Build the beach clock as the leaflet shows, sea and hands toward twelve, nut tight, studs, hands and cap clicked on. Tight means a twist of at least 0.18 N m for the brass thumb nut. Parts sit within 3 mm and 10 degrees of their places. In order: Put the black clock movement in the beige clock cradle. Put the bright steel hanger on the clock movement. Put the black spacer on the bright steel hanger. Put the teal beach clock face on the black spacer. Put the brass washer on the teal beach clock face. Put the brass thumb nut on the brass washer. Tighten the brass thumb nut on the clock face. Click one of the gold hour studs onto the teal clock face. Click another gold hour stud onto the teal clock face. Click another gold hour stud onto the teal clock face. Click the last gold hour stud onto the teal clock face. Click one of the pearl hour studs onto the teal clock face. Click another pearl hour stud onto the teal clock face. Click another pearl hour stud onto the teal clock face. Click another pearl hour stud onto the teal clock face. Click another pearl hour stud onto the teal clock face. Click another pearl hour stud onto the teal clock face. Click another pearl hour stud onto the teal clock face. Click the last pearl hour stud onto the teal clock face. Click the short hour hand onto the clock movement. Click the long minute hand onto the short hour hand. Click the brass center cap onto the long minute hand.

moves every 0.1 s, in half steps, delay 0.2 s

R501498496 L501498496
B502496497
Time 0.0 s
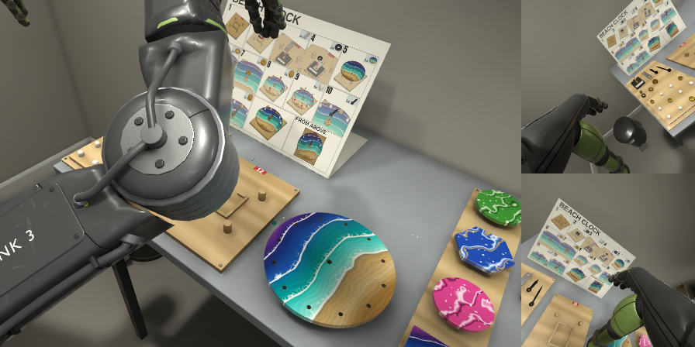C543 R494565392500600500568500573096t515488623i521606624m504606625r487607622l472604602e487555307 L382581422500600500431501427096t515512623i521394624m504394625r487393622l472396602e301572415

B505484490
B510469481
B514457473
L514494490 B516450468
B516449467
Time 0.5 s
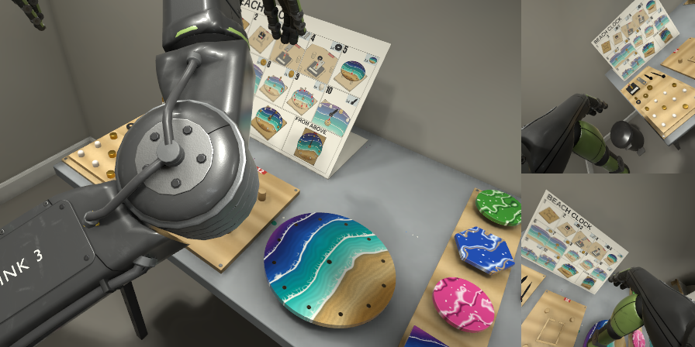C543 R509565380501600500572499569096t515488623i521606624m504606625r487607622l472604602e499555295 L399581416501600500427501431096t515512623i521394624m504394625r487393622l472396602e320571414

B515454470
B512463476
B507476484
hold
hold
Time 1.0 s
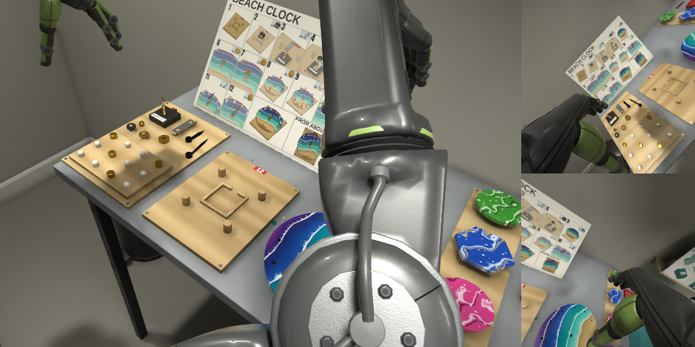C543 R539566354500600501579500562096t515488623i521606624m504606625r487607622l472604602e518555273 L433581401500600501421500439096t515512623i521394624m504394625r487393622l472396602e350572408

hold
hold
R509502493
hold
hold
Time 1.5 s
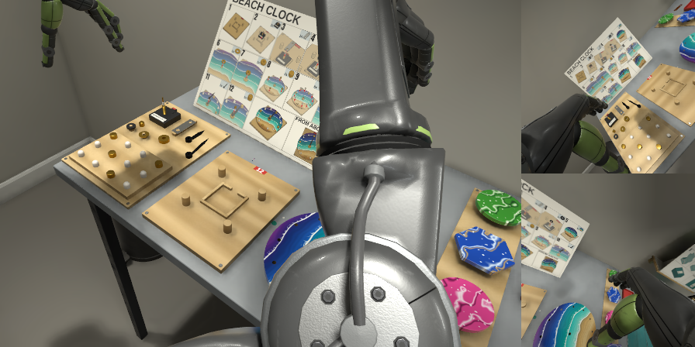C543 R537565356500600500579500562096t515488623i521606624m504606625r487607622l472604602e518555273 L431581403501600500421501439096t515512623i521394624m504394625r487393622l472396602e351572408

hold
hold
hold
hold
R500500498502500500500
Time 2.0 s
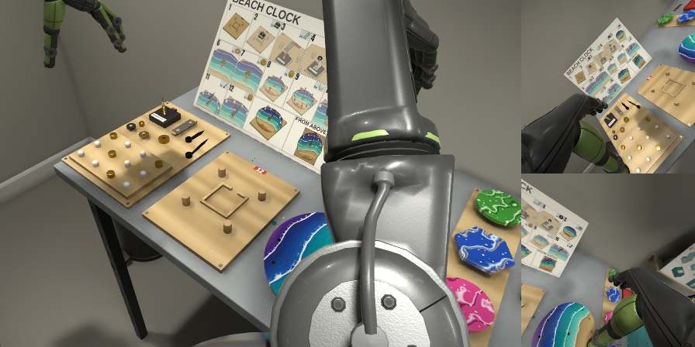C543 R538565355500600500579500562096t515488623i521606624m504606625r487607622l472604602e518555273 L431581402500600500421501439096t515512623i521394624m504394625r487393622l472396602e351572408

R498500502506498503500
R491500507509498508500
R486502512513498510500e503500492
R481504517516496515500e502498488
R477502518519494517500e504502487
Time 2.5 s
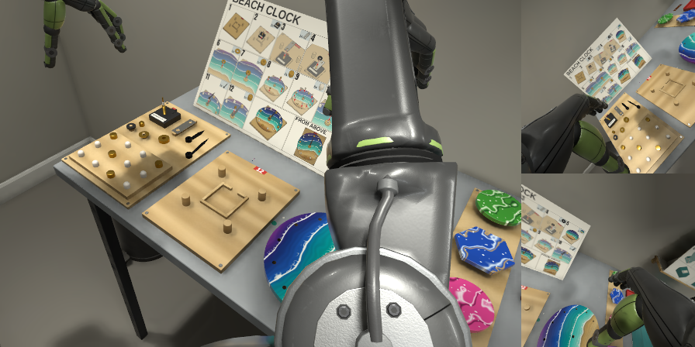C543 R536566358495600506578500563096t515488623i521606624m504606625r487607622l472604602e518556272 L432581402500600500421500439096t515512623i521394624m504394625r487393622l472396602e351572408

R470500523525494522500e509510485
R463498526528496529500e509508483
R459494526531496535500e509508481
R455488525532498540500e508506477
R451480524535498546500e510512477
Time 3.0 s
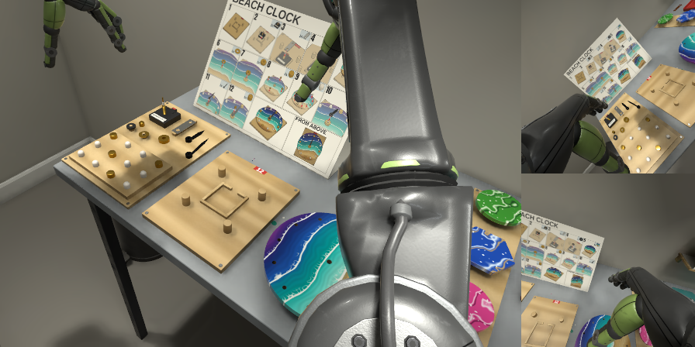C543 R526566366471592528574503567096t515488623i521606624m504606625r487607622l472604602e520557267 L432581402500600500421501439096t515512623i521394624m504394625r487393622l472396602e351572408

R450472520538500553500e510512473
R451464516539504561500e511512469
R456452511538506567500e509510467
R467442505536508575500e509514467
R480434499537510583500e509518467
